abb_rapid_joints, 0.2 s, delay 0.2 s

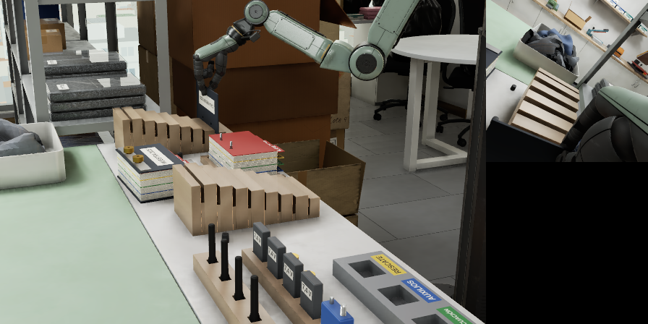R joints 5 19 99 15 -77 -18, 702 18 164, 11 5 -99, 96 26 12, 0, tips 19 50 148, 22 64 150, 8 53 77, -13 50 68. Torso joints 710. Base. Camera 286 1945 583, 15 -94 -31, -99 -16 -1
MoveAbsJ [5.1,18.8,99.1,15.0,-76.7,-17.9], vmax, fine, tool0;
g_MoveTo 0.0;
Set_thumb [18.5,50.0,147.6];
Set_index [22.4,64.3,150.1];
Set_middle [8.1,53.5,76.5];
Set_ring [-13.5,50.3,68.4];
Set_torso [709.6];
Set_base [0.0,0.0,0.0];

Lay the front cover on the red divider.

MoveAbsJ [1.3,19.6,108.0,12.1,-85.2,-12.6], vmax, fine, tool0;
Set_thumb [25.5,86.0,129.6];
Set_index [29.8,27.8,129.3];
Set_middle [8.1,53.7,76.2];
Set_ring [-13.5,52.3,67.4];
Set_base [0.1,0.0,0.0];
